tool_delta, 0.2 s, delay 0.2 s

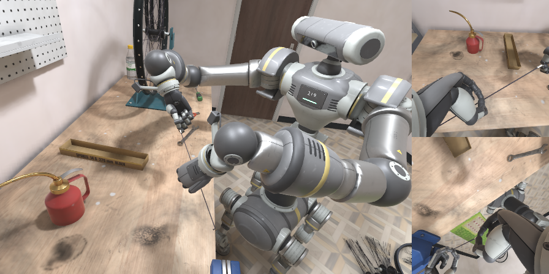R -26 317 512, 37 34 -87, 35 81 47, 0, tips 15 32 91, 16 45 92, 6 37 57, -9 35 51, -18 34 46. L 23 367 398, 20 74 64, 86 -45 25, 0, tips 15 -33 90, 17 -43 92, 5 -37 57, -8 -34 51, -18 -34 47. Camera 1413, 7 54 84, 99 -13 0

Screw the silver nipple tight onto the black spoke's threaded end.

R499497501501499600500t501503499i501498499m500500500r500500500l500500500 L500500500t501497499i500502499r500500500l500500500
